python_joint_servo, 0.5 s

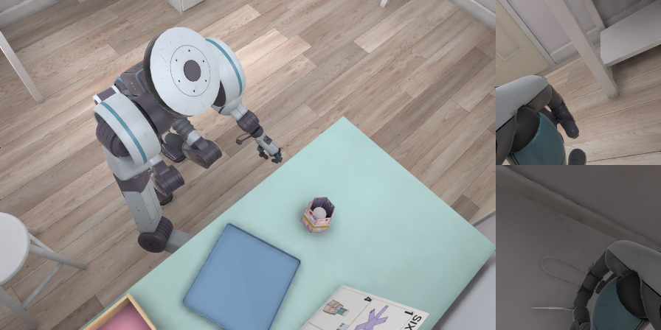R joints 66 12 -38 79 -16 -68 66, 843 -84 110, 4 -3 -100, 91 -41 5, 0, tips 25 50 133, 29 64 135, 9 55 79. L joints -10 10 15 129 -2 -29 28, 349 384 183, 15 5 -99, -93 -33 -16, 7, tips 24 -39 133, 26 -78 135, 9 -54 93. Torso joints 18. Base. Camera 907 -432 1932, -31 36 -88, 68 73 6
right.servo_j([1.159, 0.201, -0.671, 1.377, -0.274, -1.194, 1.149])
right.gripper.move(0.000)
right.move_thumb(0.025, 0.050, 0.133)
right.move_index(0.029, 0.064, 0.135)
right.move_middle(0.009, 0.055, 0.079)
left.servo_j([-0.180, 0.171, 0.266, 2.253, -0.028, -0.512, 0.481])
left.gripper.move(0.007)
left.move_thumb(0.024, -0.039, 0.133)
left.move_index(0.026, -0.078, 0.135)
left.move_middle(0.009, -0.054, 0.093)
torso.move(0.018)
base.move(0.000, 0.000, 0.000)

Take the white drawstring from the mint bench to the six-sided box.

right.servo_j([1.158, 0.202, -0.671, 1.379, -0.275, -1.194, 1.150])
right.move_thumb(0.026, 0.064, 0.125)
right.move_index(0.030, 0.051, 0.127)
right.move_middle(0.009, 0.056, 0.079)
left.servo_j([-0.181, 0.171, 0.267, 2.253, -0.028, -0.510, 0.481])
left.move_thumb(0.024, -0.038, 0.133)
base.move(-0.121, 0.000, 0.002)
